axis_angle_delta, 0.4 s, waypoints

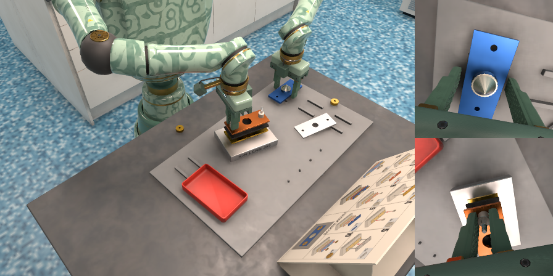R 506 -28 987, 0 0 -100, -99 16 0, 15. L 419 250 908, 1 1 -100, 98 19 1, 60. Base. Camera 1038 -434 1668, -57 35 -74, 54 84 -2

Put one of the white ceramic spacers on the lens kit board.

right position: 0.0 0.0 0.7; rotation: -0.19 0.98 0.00 0.2; gripper: 1.2
left position: 0.0 0.1 0.6; rotation: -0.76 -0.58 0.31 0.1; gripper: 6.0
base: 0.0 0.0 0.0
